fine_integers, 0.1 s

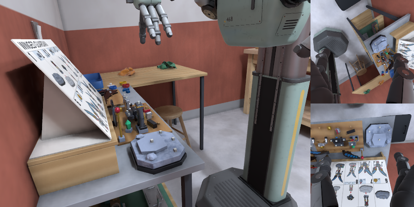R 516 47 332, 0 0 -100, 0 100 0, 126, tips 0 -76 145, 23 102 129, 0 74 147, -23 102 129. L 400 506 289, 25 -38 -89, 81 -43 41, 126, tips 0 76 145, 23 -102 129, 0 -74 147, -23 -102 129. Base. Camera 706 629 345, -29 -89 -34, -94 34 -8
51626,4711,33190,-9,-31399,18,12610,0,-7553,14500,2303,10202,12931,0,7363,14674,-2303,10202,12931,39959,50631,28854,23174,13197,413,12610,0,7554,14499,2303,-10229,12933,0,-7409,14653,-2303,-10229,12933,0,0,0

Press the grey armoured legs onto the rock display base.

51599,4699,33205,-9,-31398,32,12610,0,-7528,14510,2303,10220,12900,0,7361,14675,-2303,10220,12900,40795,50019,27897,21557,14229,-319,12610,0,7575,14486,2303,-10237,12925,0,-7410,14652,-2303,-10237,12925,0,-1,2
